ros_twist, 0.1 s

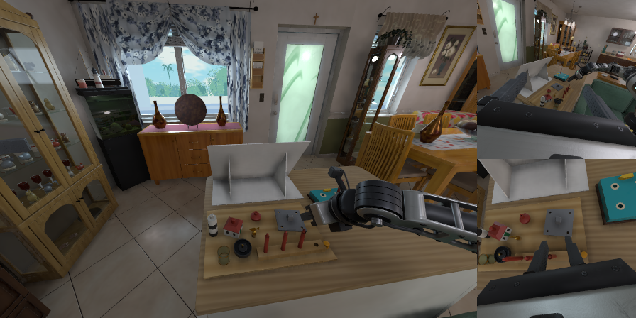R 427 -288 138, 62 4 -79, 7 -100 0, 33. L 362 253 399, 41 -91 -7, -91 -40 -5, 110. Base. Camera 130 -17 494, 88 -16 -45, -18 -98 0

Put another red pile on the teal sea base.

right_twist: {linear: {x: -0.032, y: 0.056, z: -0.008}, angular: {x: -0.04, y: 0.06, z: 0.12}}
right_gripper: {position: 0.033}
left_twist: {linear: {x: 0.000, y: 0.000, z: 0.000}, angular: {x: 0.00, y: 0.00, z: 0.00}}
left_gripper: {position: 0.110}
cmd_vel: {linear: {x: 0.000, y: 0.000}, angular: {z: 0.00}}
